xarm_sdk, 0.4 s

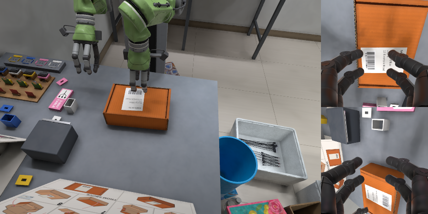R 501 -190 158, 57 -5 -82, -81 8 -57, 39, tips 19 -28 146, 18 27 146, -18 27 147, -18 -27 147. L 547 5 138, 1 0 -100, 100 -9 1, 41, tips 19 30 147, 18 -27 147, -18 -27 147, -18 31 146. Base. Camera 1047 50 634, -62 4 -79, 2 100 3
right.set_servo_cartesian([501.3, -189.7, 158.4, -144.9, -0.1, -95.3])
right.set_gripper_position(262)
right.move_thumb(18.5, -27.5, 146.3)
right.move_index(18.4, 27.3, 146.3)
right.move_middle(-18.4, 27.3, 146.7)
right.move_ring(-18.4, -27.3, 146.6)
left.set_servo_cartesian([546.7, 5.3, 137.8, 179.5, 0.1, 85.0])
left.set_gripper_position(279)
left.move_thumb(18.8, 30.1, 146.5)
left.move_index(18.4, -27.2, 146.7)
left.move_middle(-18.4, -26.6, 146.6)
left.move_ring(-18.4, 30.7, 146.2)
base.move(0.0, 0.0, 0.0)

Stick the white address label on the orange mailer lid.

right.set_servo_cartesian([501.4, -189.2, 158.7, -144.9, -0.1, -95.3])
right.set_gripper_position(267)
right.move_thumb(18.5, -27.8, 146.3)
right.move_index(18.4, 28.0, 146.3)
right.move_middle(-18.4, 27.9, 146.7)
right.move_ring(-18.4, -28.0, 146.6)
left.set_servo_cartesian([547.1, 93.9, 164.2, 180.0, 0.0, 85.0])
left.set_gripper_position(271)
left.move_thumb(18.8, 28.6, 146.1)
left.move_index(18.4, -28.5, 146.8)
left.move_middle(-18.4, -27.7, 146.5)
left.move_ring(-18.4, 28.1, 146.3)
base.move(0.0, 0.1, 0.0)
